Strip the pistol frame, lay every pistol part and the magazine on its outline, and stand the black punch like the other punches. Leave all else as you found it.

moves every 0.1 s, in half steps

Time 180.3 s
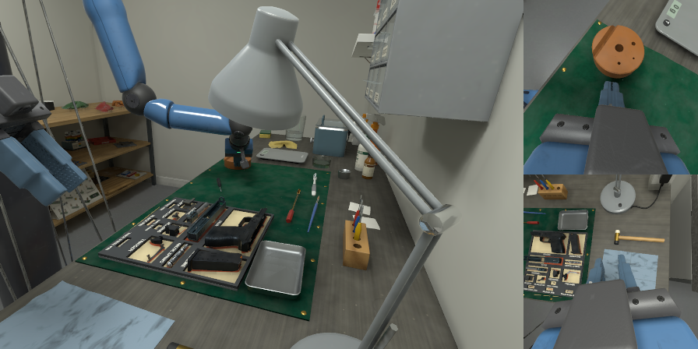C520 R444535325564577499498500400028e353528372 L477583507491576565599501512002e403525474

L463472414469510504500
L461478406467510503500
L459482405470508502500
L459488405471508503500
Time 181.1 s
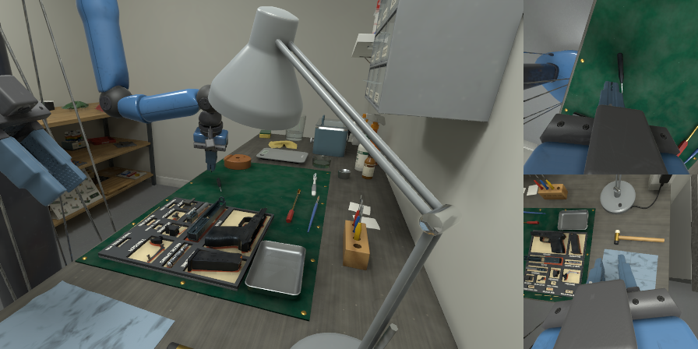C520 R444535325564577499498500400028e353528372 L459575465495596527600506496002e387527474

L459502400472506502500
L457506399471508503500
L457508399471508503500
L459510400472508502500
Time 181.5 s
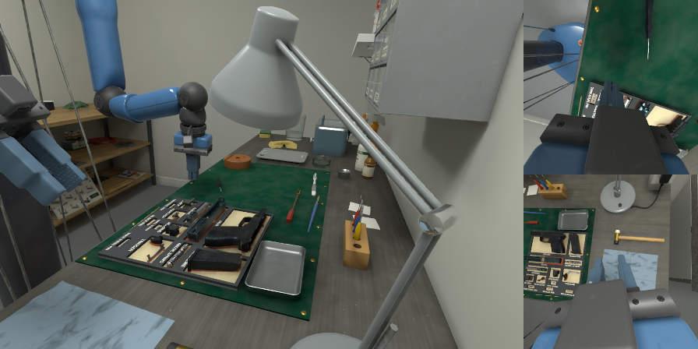C520 R444535325564577499498500400028e353528372 L450576443495600507599506489002e382528475

L458516402470508502500
L458520402470508502500
L458522402470508502500
L460528403467508503500
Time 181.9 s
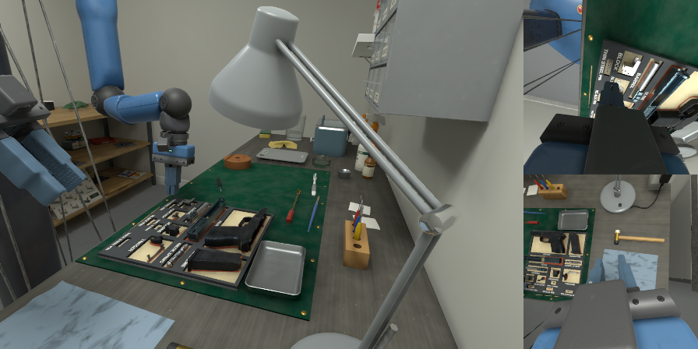C520 R444535325564577499498500400028e353528372 L440580421493599486598504481002e380528477

L461532408465508502500
L469526428470508502500
L480518452479506502500
L490512475488502501500
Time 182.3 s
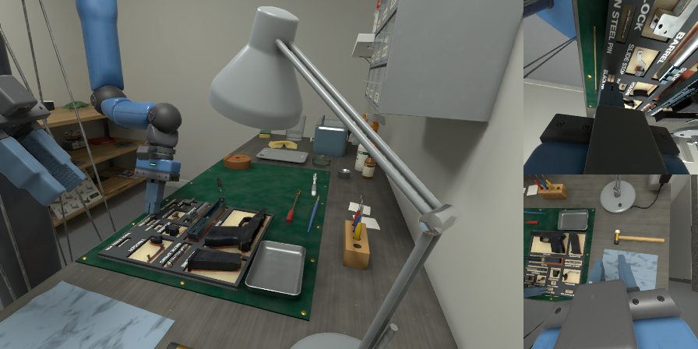C520 R444535325564577499498500400028e353528372 L434585405490594466597501474002e379528478

L497504492
hold
hold
L500500500
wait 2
L500506500
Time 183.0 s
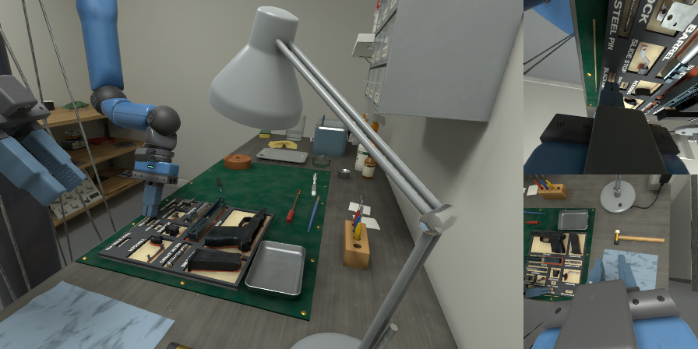C520 R444535325564577499498500400028e353528372 L433586404490593464597500474002e379528478

L500512500
L500512500
L500510500500500500510
L500506500500500500508
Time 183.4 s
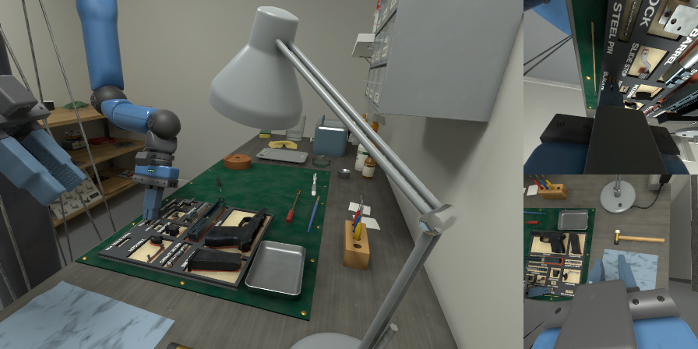C520 R444535325564577499498500400028e353528372 L433589404490593464597500474002e379528478

hold
hold
hold
hold
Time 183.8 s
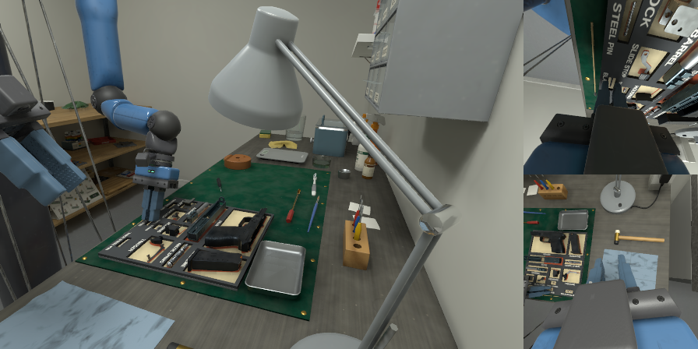C520 R444535325564577499498500400028e353528372 L433589404490593464597500474010e379528478

L500480500
L503464504501504498520
L506470514505522494500
L510482528511540488500
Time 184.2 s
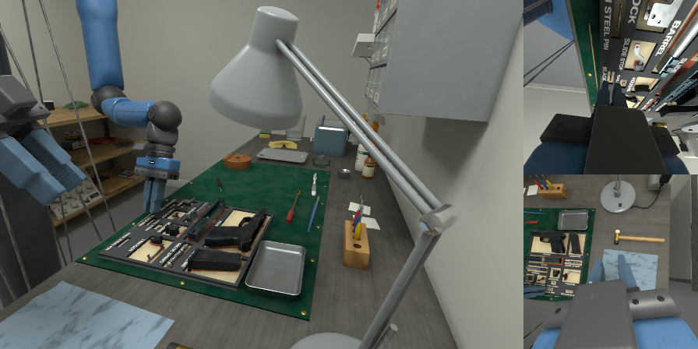C520 R444535325564577499498500400028e353528372 L434583406490594468593498463011e380528477

L517488538514552487500
L520490544515558488500
L525490549515558488500
L525490551514560489500
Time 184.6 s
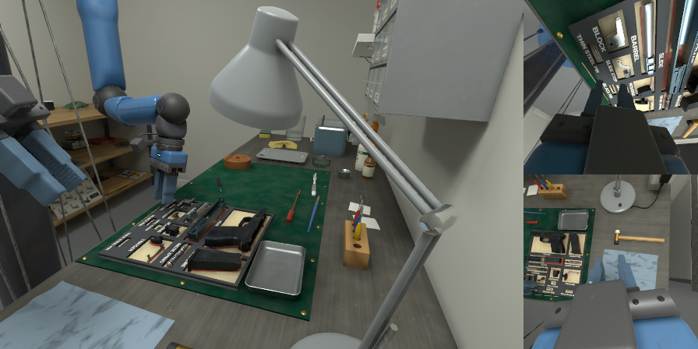C520 R444535325564577499498500400028e353528372 L439581416489598484568496427030e382528475

L525492556514560494500
L526494558515560497500
L528496559514562498500
L530496560515562501500
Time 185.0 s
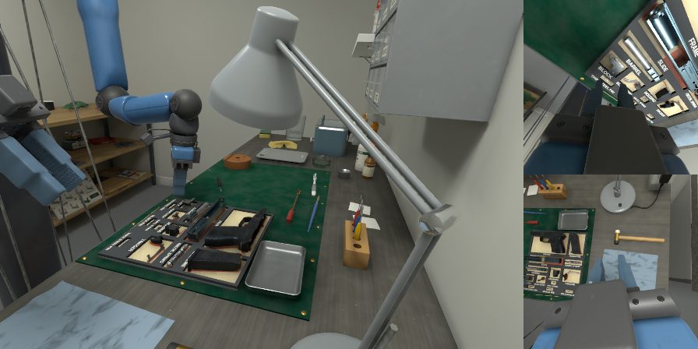C520 R444535325564577499498500400028e353528372 L445580430487599500527504404030e386528473

L531498563516562504500
L531498563515562506500
L531500563514560507500
L531500563513560509500
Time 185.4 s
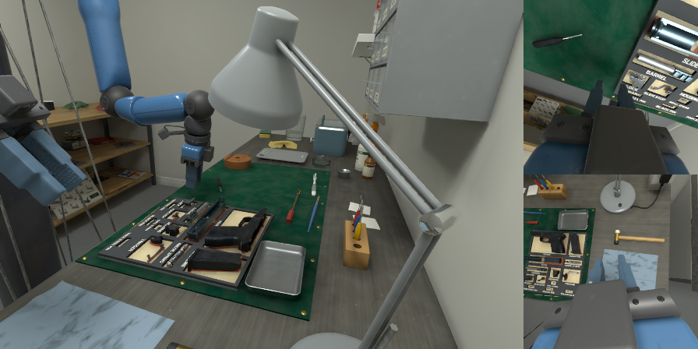C520 R444535325564577499498500400028e353528372 L452579444486598517481514403030e390527471

L530502560514560512500
L528502559515560514500
L529504558513560518500
L527506557514558521500
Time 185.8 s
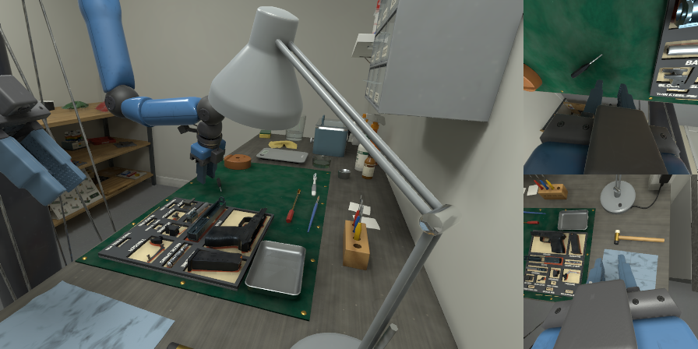C520 R444535325564577499498500400028e353528372 L459580457486593533438518424030e394527470

L526506554514558521500
L525506551513556522500
L521508547513554527500
L519510541513552527500
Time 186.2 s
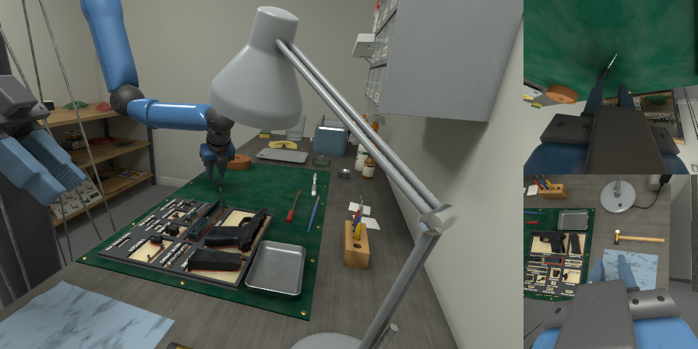C520 R444535325564577499498500400028e353528372 L464582468486586549410508458030e398526469

L516508531511542522500
L510506521509530518500
L505502512504516509500
hold
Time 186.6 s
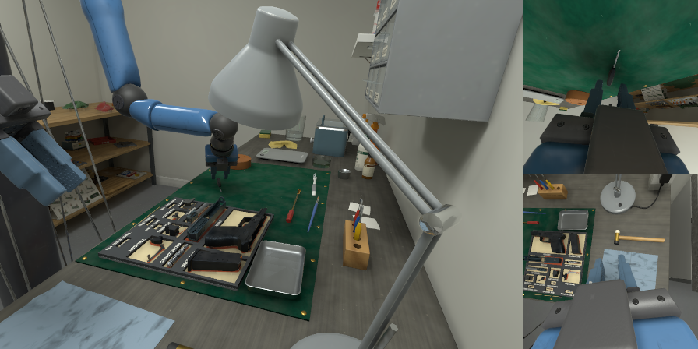C520 R444535325564577499498500400028e353528372 L466583472486582556403500476030e400525469

hold
L498500499500500500500
hold
hold
L502516501
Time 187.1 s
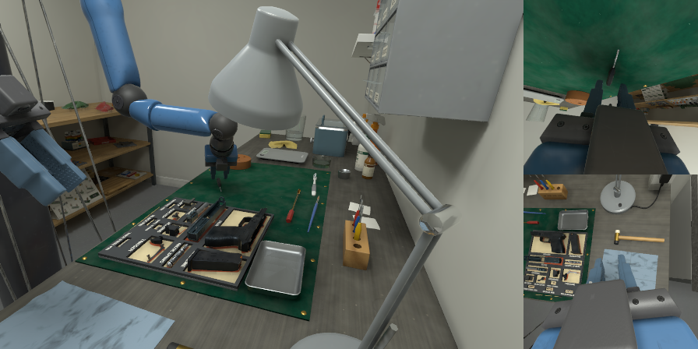C520 R444535325564577499498500400028e353528372 L466584472487582556403500476030e400526469

L502532501
L500534500
L500526500
L499514502
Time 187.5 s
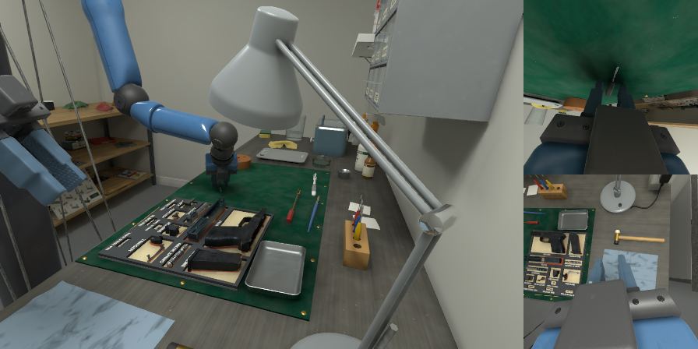C520 R444535325564577499498500400028e353528372 L466590472486582556403500476030e401525468

hold
L498500499
L498500499500500500470
hold
L500500500
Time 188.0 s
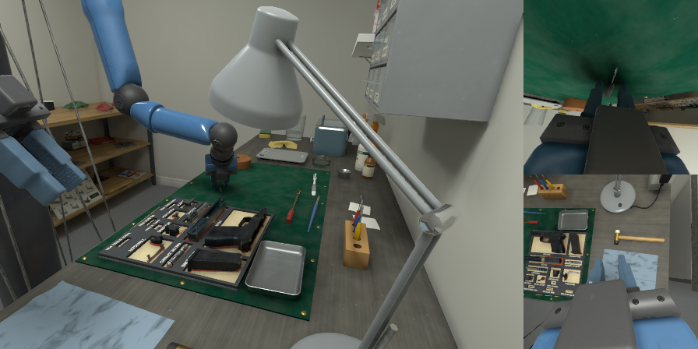C520 R444535325564577499498500400028e353528372 L466591472486582556403500476030e401525468

hold
hold
hold
hold
hold
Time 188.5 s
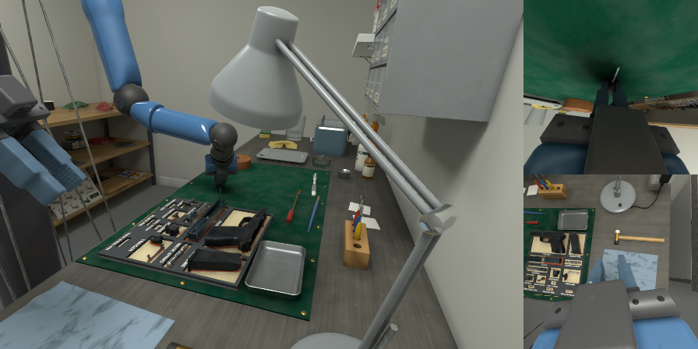C520 R444535325564577499498500400028e353528372 L466591472486582556403500476012e401525468

L500482500
L501464498498500499500
L504458493491494491500
L508458484484486483500
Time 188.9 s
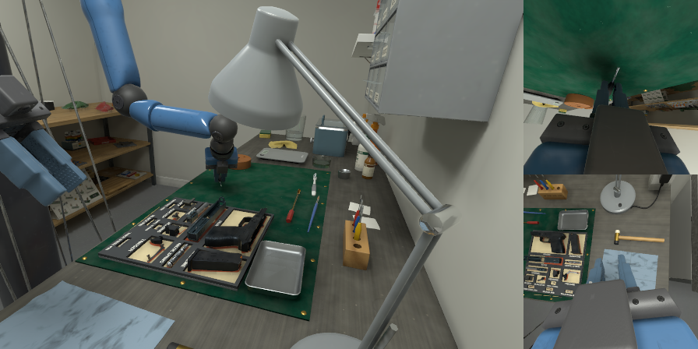C520 R444535325564577499498500400028e353528372 L466585472488584553403502475012e399526469

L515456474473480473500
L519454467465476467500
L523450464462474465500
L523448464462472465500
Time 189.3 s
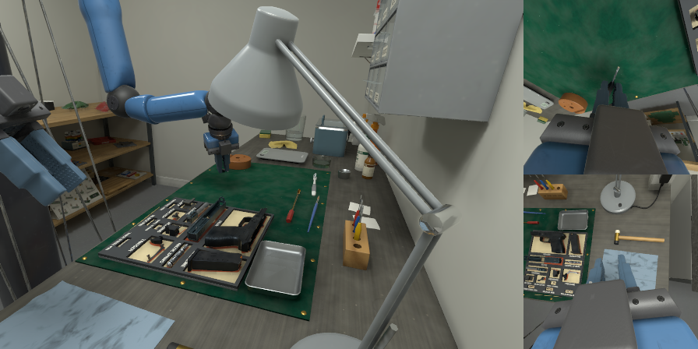C520 R444535325564577499498500400028e353528372 L470574465502595530412516456012e393527472

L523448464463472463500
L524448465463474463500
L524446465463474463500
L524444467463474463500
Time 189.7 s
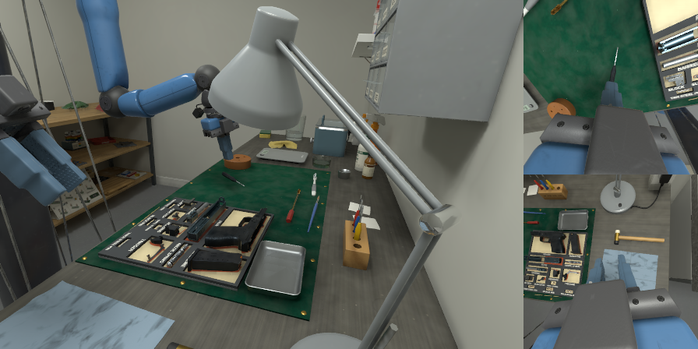C520 R444535325564577499498500400028e353528372 L476562457527596505429523433000e386528475

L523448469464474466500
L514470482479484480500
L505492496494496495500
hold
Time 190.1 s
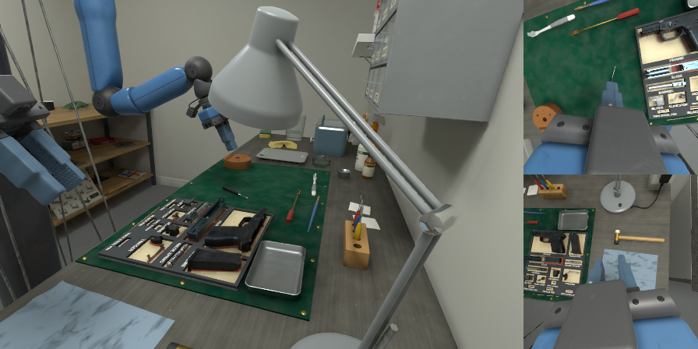C520 R444535325564577499498500400028e353528372 L479555453542590493442521421000e381528476

hold
L501510503504500509530
L501524503510498521500
L502540505517498533500
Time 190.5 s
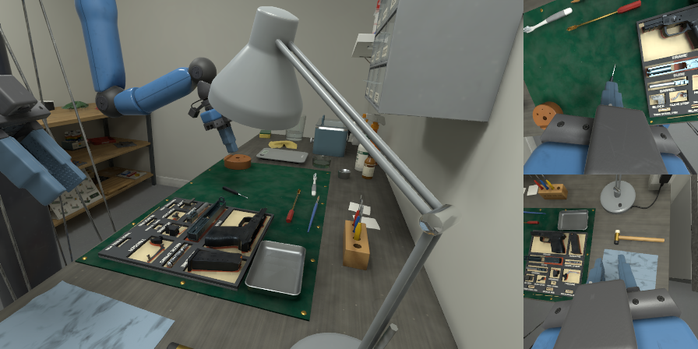C520 R444535325564577499498500400028e353528372 L479558453535594496441519422000e385528475

L503550508523498543500
L504552509526498547500
L504552509526498547500
L503552508525498549500
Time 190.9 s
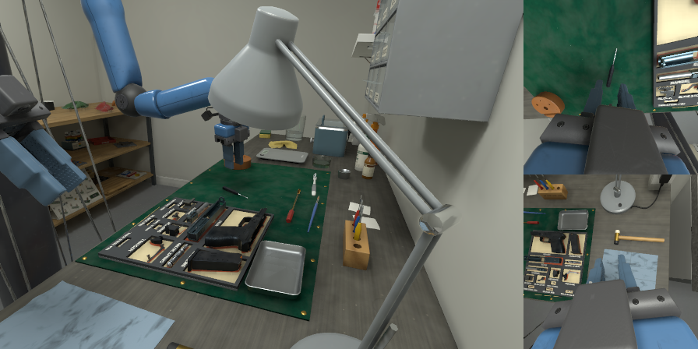C520 R444535325564577499498500400028e353528372 L480570455501599515437512424030e404525469

L503548508523496548500
L503542508521496542500
L501538507519498537500
L500532504517500533500
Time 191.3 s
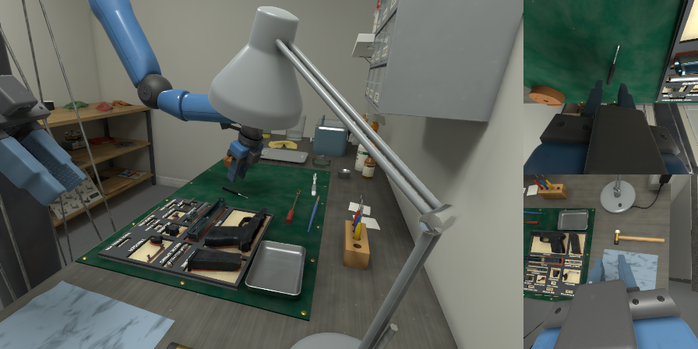C520 R444535325564577499498500400028e353528372 L481579457469590530436503423030e423516463

L500526504515500528500
L500516504511498519500
L499506502
hold
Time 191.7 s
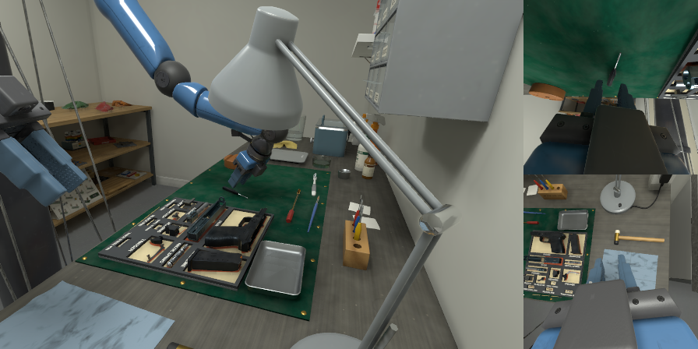C520 R444535325564577499498500400028e353528372 L481583457455582537436500423030e435508459

hold
hold
hold
hold
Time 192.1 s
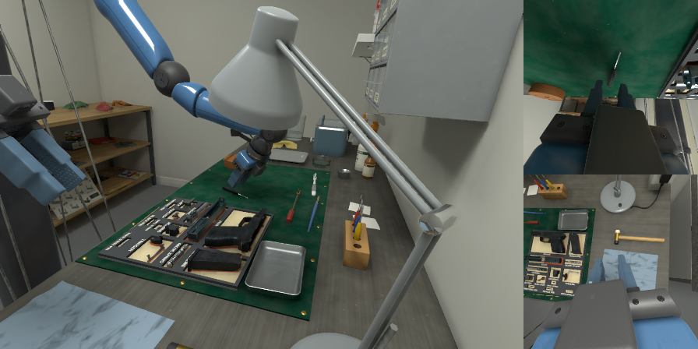C520 R444535325564577499498500400028e353528372 L481583457456582536436500423030e435508459

hold
hold
L498500499
hold
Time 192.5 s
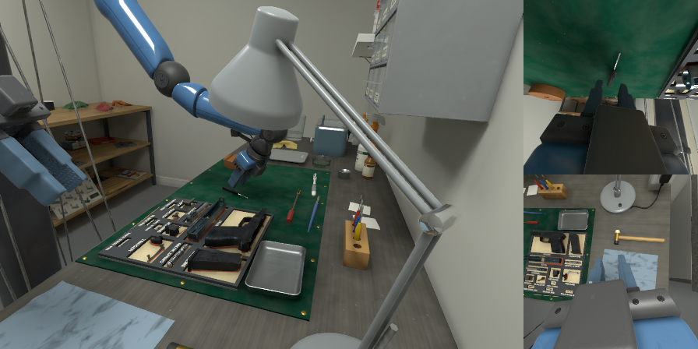C520 R444535325564577499498500400028e353528372 L481583457456582536436500423030e435508459

hold
hold
L495516502500502500500
L490532506500504500500
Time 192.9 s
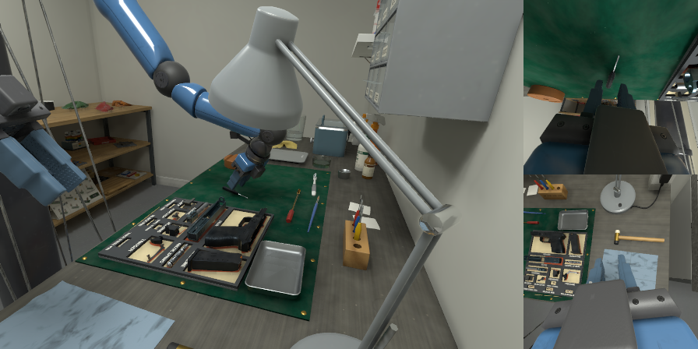C520 R444535325564577499498500400028e353528372 L480586458456582537436500424030e435508459

L493534505
L499528502
L500516500
hold
